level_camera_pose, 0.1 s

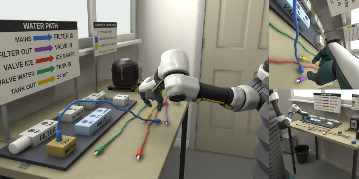R 68 271 792, 25 86 44, -77 -10 63, 12, tips 15 28 124, 15 66 125, 6 44 74, -10 40 66, -21 39 59. Base. Camera 353, 0 26 97, 100 0 0
R517568448525586544423490563012t500500500i500500500m500500500r500500500l500500500 B500500500

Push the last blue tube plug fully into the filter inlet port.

R518570450530580552431481570012i500499500
